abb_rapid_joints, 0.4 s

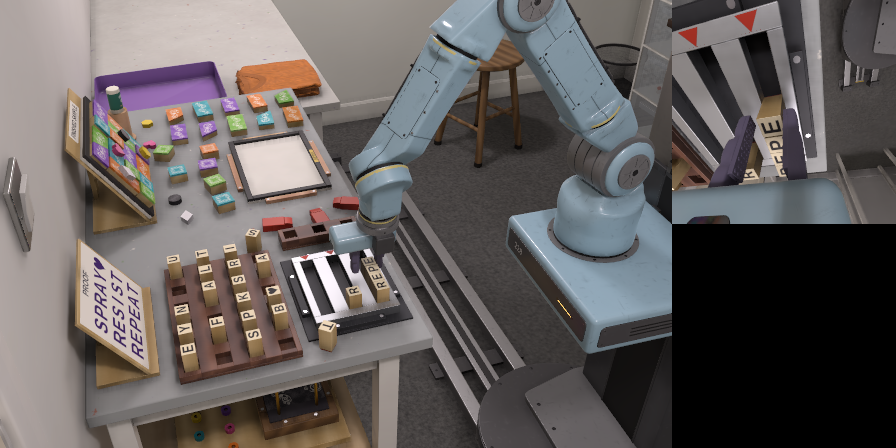R joints -9 31 -3 118 -21 38 -86, 501 24 31, 0 -14 -99, -100 -4 0, 30. Torso joints 505. Base. Camera 779 939 794, -18 -79 -58, -97 25 -3
MoveAbsJ [-9.0,31.0,-3.2,117.6,-21.2,37.9,-86.1], vmax, fine, tool0;
g_MoveTo 30.5;
Set_torso [504.6];
Set_base [0.0,0.0,0.0];

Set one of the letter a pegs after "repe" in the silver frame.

MoveAbsJ [-8.9,30.2,-3.1,117.7,-21.3,38.8,-86.5], vmax, fine, tool0;
g_MoveTo 28.5;
Set_base [0.0,-0.1,0.0];
